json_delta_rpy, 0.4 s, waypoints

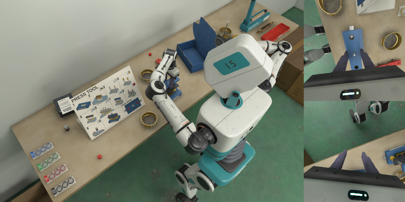R 322 -319 976, 0 1 -100, 52 85 0, 61. L 512 -41 939, 0 -1 -100, 100 -2 0, 48. Base. Camera -179 702 2172, 43 -38 -82, -65 -76 0

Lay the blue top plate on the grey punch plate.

{"right": {"position": {"x": -0.5, "y": 0.0, "z": 0.3}}, "left": {"position": {"x": -0.9, "y": 0.2, "z": -8.2}, "grip": 0.30}, "base": {"forward": -0.1, "left": 0.0, "turn_left": 0.0}}
